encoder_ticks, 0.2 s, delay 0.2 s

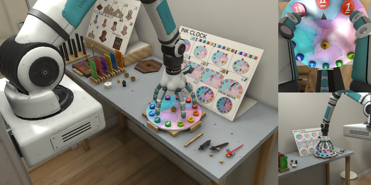R joints -7 48 105 0 26 151, 560 61 66, 0 0 -100, -81 -59 1, 154, tips 0 -82 147, 81 -27 147, 51 70 147, -50 69 147, -82 -27 147. Torso joints 812. Base. Camera -62 -584 721, 48 68 -55, 79 -61 -7
1969,2599,3248,2045,2347,3766,154,0,-82,147,81,-27,147,51,70,147,-50,69,147,-82,-27,147,812,0,0,2048

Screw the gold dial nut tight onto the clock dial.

1972,2601,3245,2053,2350,3204,127,0,-72,147,65,-21,147,41,55,147,-41,56,147,-66,-21,147,812,0,0,2048
